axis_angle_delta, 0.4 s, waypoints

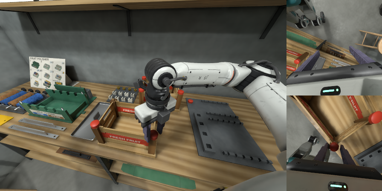R 339 -140 172, -1 -1 -100, 23 -97 1, 52. L 381 381 298, 0 0 -100, 0 100 0, 128. Base. Camera 152 -29 526, 75 -27 -60, -34 -94 0

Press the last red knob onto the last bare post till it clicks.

right position: 0.8 -1.8 4.0; rotation: 0.24 -0.63 -0.74 0.9
left position: 0.0 0.1 0.0
base: 0.0 0.0 0.0
